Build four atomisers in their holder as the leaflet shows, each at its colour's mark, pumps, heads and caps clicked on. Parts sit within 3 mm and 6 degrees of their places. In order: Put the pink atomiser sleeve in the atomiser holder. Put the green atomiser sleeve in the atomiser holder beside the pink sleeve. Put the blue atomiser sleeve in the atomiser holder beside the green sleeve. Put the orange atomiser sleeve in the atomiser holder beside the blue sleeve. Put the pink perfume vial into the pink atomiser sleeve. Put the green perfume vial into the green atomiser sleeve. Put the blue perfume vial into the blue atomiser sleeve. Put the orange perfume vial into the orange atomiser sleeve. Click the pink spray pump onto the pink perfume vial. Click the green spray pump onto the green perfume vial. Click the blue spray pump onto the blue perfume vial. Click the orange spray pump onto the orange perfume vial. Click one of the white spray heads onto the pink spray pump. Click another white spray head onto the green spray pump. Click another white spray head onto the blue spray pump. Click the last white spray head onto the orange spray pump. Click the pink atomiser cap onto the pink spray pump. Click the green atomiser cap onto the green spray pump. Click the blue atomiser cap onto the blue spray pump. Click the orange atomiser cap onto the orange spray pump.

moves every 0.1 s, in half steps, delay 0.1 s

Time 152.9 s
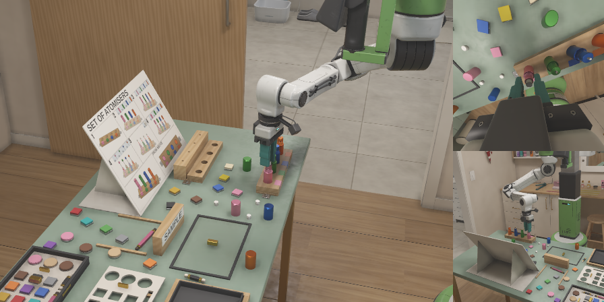C530 R533730636500600500551500586025e600671690

R485482461500492500500
R477504436500488500500
R472526419500486500500
R469540411500486500500
R468544414500486500500e424528450
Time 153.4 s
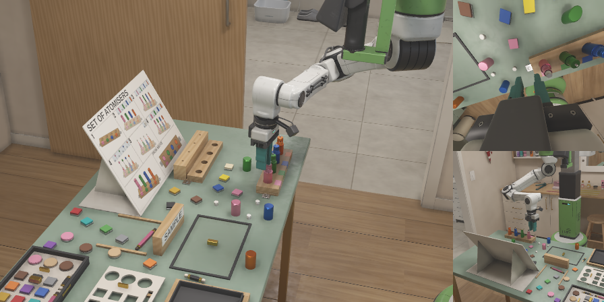C530 R528730621500600500542500591025e583676683

R468546416500484500500
R472546419500484500500
R477544430500488500500
R481540445499490503500
R487532464499492503500
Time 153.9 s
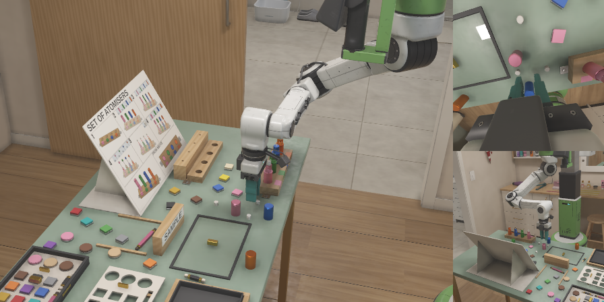C530 R520743600501600500530500595025e568683669

R492522482
R497510493500498500500
hold
hold
R501514502e501500502
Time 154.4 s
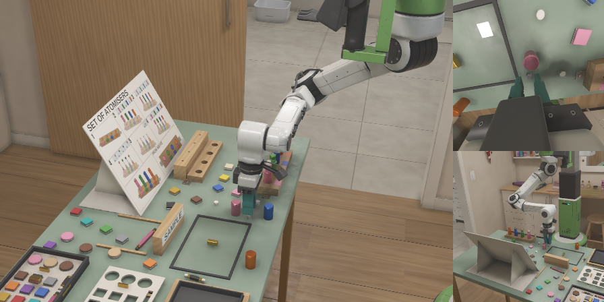C530 R519747596500600500527500596025e566684667

R502528499e504504498
R502528499
R500522500
R501514502
hold
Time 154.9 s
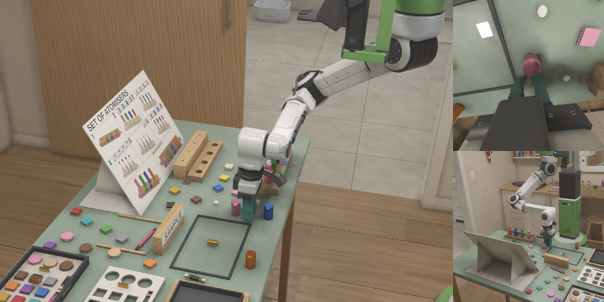C530 R519753596500600500527500596025e567685666

hold
hold
R500500500500500500475
hold
hold
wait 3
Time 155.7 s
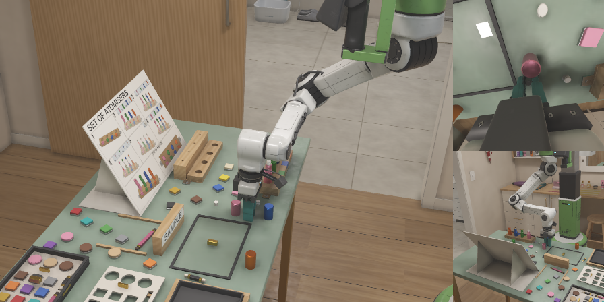C530 R519753596500600500527500596013e567685666

hold
hold
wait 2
R500482500
R502462504
R509440520
